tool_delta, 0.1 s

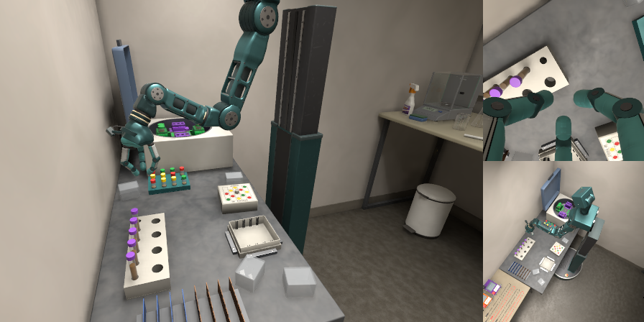R -309 390 757, 0 100 1, 66 -1 75, 27, tips 0 -22 152, 19 11 152, -19 11 152. Base. Camera 610, 1 42 91, 100 -3 0

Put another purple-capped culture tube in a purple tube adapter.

R468452516501500488501t500500500i500500500m500501500 B500500500
